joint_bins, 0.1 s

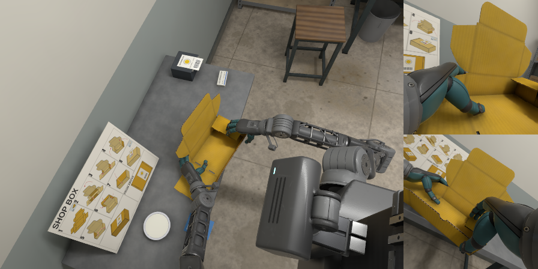R joints -42 30 30 138 38 -47 9, 388 -391 871, 32 5 -95, 95 -3 32, 73, tips 15 3 124, 21 91 126, 4 91 126, -13 93 121. L joints 69 0 -114 70 137 29 -2, 533 -260 825, 6 -83 -56, -91 19 -38, 69, tips 24 -7 125, 20 -92 126, 4 -91 125, -13 -87 122. Torso joints 314. Base. Camera 273 132 1973, 22 -40 -89, -94 -34 -8

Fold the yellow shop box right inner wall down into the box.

127 124 128 128 126 135 127 187 128 129 128 128 127 128 128 126 127 128 126 128 128 128 128 127 128 128 128 200 128 128 128 128 128 128 128 128 128 128 128 128 128 128 128 128
